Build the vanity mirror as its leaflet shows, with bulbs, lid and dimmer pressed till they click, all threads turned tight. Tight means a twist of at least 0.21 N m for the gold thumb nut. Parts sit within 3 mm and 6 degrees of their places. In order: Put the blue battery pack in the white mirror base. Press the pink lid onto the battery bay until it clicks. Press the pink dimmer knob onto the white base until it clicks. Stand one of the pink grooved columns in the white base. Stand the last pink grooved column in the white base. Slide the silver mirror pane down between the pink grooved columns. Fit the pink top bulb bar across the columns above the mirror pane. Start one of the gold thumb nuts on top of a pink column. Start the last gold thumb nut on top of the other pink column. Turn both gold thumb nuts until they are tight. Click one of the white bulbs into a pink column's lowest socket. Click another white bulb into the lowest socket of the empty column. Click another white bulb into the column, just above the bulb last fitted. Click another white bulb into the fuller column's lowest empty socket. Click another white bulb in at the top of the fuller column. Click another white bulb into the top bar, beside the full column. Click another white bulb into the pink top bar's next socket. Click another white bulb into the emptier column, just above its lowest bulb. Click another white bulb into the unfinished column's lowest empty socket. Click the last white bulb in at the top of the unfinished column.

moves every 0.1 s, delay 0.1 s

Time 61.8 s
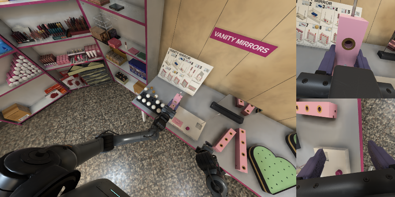C561 R591681257545586524452545425094e580639155 L554667338561500579579500439043e441649265 E529561

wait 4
L501499500
hold
hold
R516502511504511505482 L500501500
R532504521508523510500 L500503499500500500513
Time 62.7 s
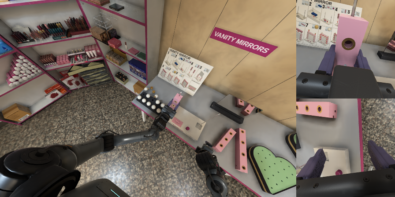C561 R594682259544587523446546429094e577641157 L554667338561500579579500439043e441649265 E529561

R540504525509528513500
R545503523508529513500 L500501500
R548502521507530513500
R550501520506530512500
R549500519506530512500
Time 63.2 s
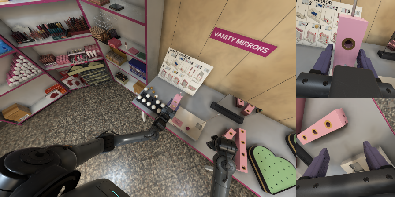C561 R618684271531594514409534477076e562650183 L554668338561500579579500439056e441649265 E529561

R550500517505531512500 L499500498
R550500515504532512500 L494500491
R550500514503534512500 L488500484
R546502512501538513500 L484501480
R542503510500541514500 L485501481
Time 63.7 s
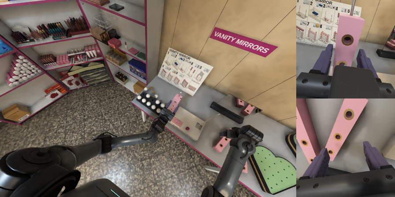C561 R644685279514599506409511539076e575639211 L549668332561500579579500439056e436650262 E529561

R529505507499540513500 L492499489
R515506503498535510500
R505505501498521506500 L499500500
hold
hold
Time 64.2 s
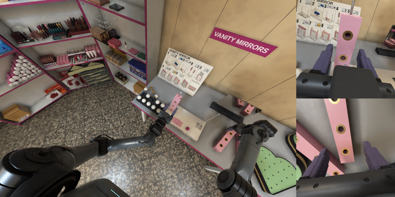C561 R653687281499600500438499578076e585625223 L547668329561500579579500439056e433651260 E529561

R500500499500500499500
R500500500 L501500500
hold
hold
hold
R501516498500500500488
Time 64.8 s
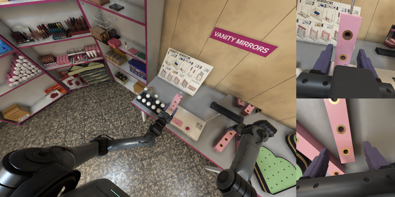C561 R653688281500600500438500578076e584626223 L547668329561500579579500439056e433651260 E529561

R501532497
R500536497
R500531499
R501519500
R500508500
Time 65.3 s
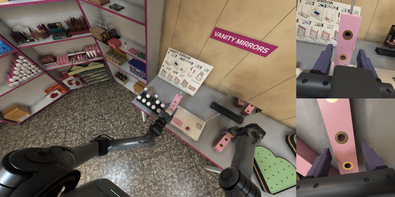C561 R653703280500600500438500578064e586622225 L547668329561500579579500439056e433651260 E529561

R500502500
hold
hold
R500500501500500500460
R500500501500500500460
R501499500500500500460
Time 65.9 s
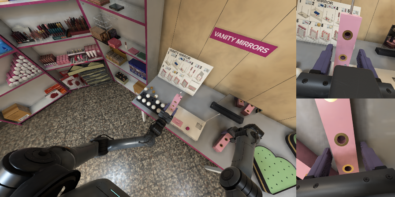C561 R653704280500600500438500578064e587622225 L547668329561500579579500439056e433651260 E529561

hold
R500500500500500500460
R500500500500500500460
R500498500500500500490
R500486500500500500490
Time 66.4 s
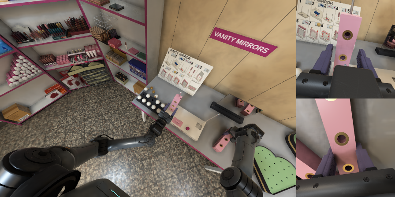C561 R653703280500600500438500578043e587622225 L547668329561500579579500439056e433651260 E529561

R499472501501500500490
R492465507503499498500
R482466513505499496500
R473471516507499494500
R468475514508498493500
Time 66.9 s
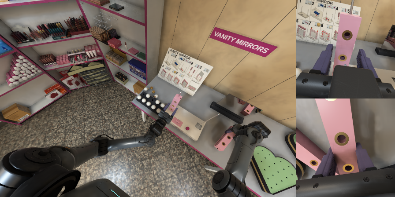C561 R648688284505600506437498577043e577633220 L547668329561500579579500439056e433651260 E529561

R464478510509498493500
R462480506509498493500
R462480500509498493500
R463479496509499493500
R467480494508499494500
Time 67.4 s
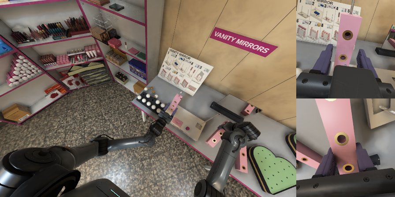C561 R625675287519595525433494574043e561646206 L547668329561500579579500439056e433651260 E529561

R473481493506498496500
R485488496503499498500
R496496499
hold
hold
